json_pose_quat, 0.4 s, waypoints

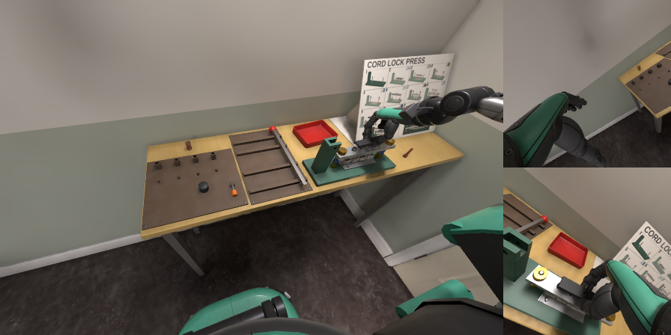R 436 -535 112, 2 0 -100, 100 -6 2, 16, tips 13 30 124, 23 60 126, 6 61 125, -10 43 56, -22 41 51. L 351 349 370, 0 0 -100, -100 0 0, 96, tips 15 12 123, 21 -106 124, 4 -106 125, -13 -107 122, -28 -104 102. Base. Head -18 42. Camera 144 -26 480, 60 -23 -77, -31 -95 5
{"right": {"position": [0.436, -0.535, 0.112], "rotation": [0.005, 0.728, 0.686, 0.009], "gripper": 0.016, "thumb": [0.013, 0.030, 0.124], "index": [0.023, 0.060, 0.126], "middle": [0.006, 0.061, 0.125], "ring": [-0.010, 0.043, 0.056], "little": [-0.022, 0.041, 0.051]}, "left": {"position": [0.351, 0.349, 0.370], "rotation": [0.001, 0.707, -0.707, 0.001], "gripper": 0.096, "thumb": [0.015, 0.012, 0.123], "index": [0.021, -0.106, 0.124], "middle": [0.004, -0.106, 0.125], "ring": [-0.013, -0.107, 0.122], "little": [-0.028, -0.104, 0.102]}, "base": [0.000, 0.000, 0.000], "head": [-0.315, 0.734]}

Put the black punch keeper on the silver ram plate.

{"right": {"position": [0.437, -0.535, 0.105], "gripper": 0.001, "thumb": [0.017, 0.057, 0.113], "index": [0.021, 0.043, 0.119], "middle": [0.006, 0.049, 0.120], "ring": [-0.011, 0.042, 0.056], "little": [-0.021, 0.041, 0.052]}}
